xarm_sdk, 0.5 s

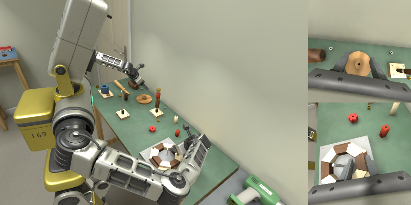R 477 -75 61, -18 60 -78, 96 29 1, 36. L 464 457 111, 61 10 -78, 17 -99 0, 58. Base. Camera 134 -601 780, 29 75 -59, 95 -32 7
right.set_servo_cartesian([476.7, -75.3, 60.6, 179.3, -38.9, 107.6])
right.set_gripper_position(276)
left.set_servo_cartesian([464.1, 457.0, 111.3, -180.0, -38.3, 9.6])
left.set_gripper_position(447)
base.move(0.0, 0.0, 0.0)

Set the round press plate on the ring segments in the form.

right.set_servo_cartesian([498.4, -146.3, 93.8, 179.7, -38.6, 90.0])
left.set_servo_cartesian([447.1, 442.9, 49.6, -179.8, -40.2, 9.5])
base.move(0.1, 0.0, 0.0)
